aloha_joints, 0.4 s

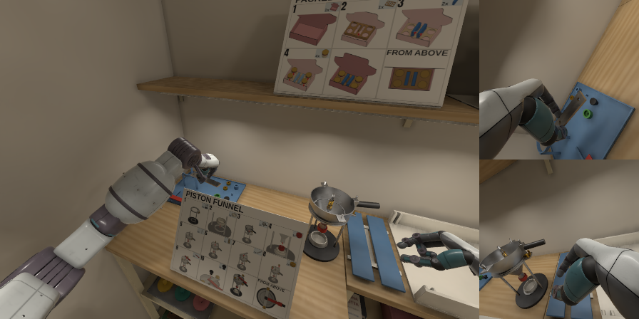R joints 57 100 -80 119 17 1 125, 517 -446 175, 27 71 -65, 93 -36 0, 10, tips 21 37 153, 23 80 154, 8 54 93. L joints 54 36 -36 100 32 -74 -3, 798 232 185, 26 30 -92, -84 54 -5, 10, tips 22 -36 154, 24 -78 155, 9 -55 81. Torso joints 553. Base. Camera 138 9 696, 85 9 -52, 10 -99 0
[0.934, 0.631, -0.627, 1.740, 0.559, -1.284, -0.061, 0.09, 0.022, -0.036, 0.154, 0.024, -0.078, 0.155, 0.009, -0.055, 0.081, 1.003, 1.738, -1.401, 2.079, 0.293, 0.017, 2.178, 0.08, 0.021, 0.037, 0.153, 0.023, 0.080, 0.154, 0.008, 0.054, 0.093, 0.553, 0.000, 0.000, 0.000]

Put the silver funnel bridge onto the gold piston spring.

[0.912, 0.576, -0.667, 1.886, 0.508, -1.286, -0.036, 0.00, 0.023, -0.042, 0.152, 0.024, -0.072, 0.154, 0.009, -0.055, 0.081, 1.002, 1.738, -1.401, 2.079, 0.293, 0.016, 2.178, 0.08, 0.021, 0.036, 0.153, 0.023, 0.080, 0.154, 0.008, 0.054, 0.093, 0.553, 0.000, 0.000, 0.000]
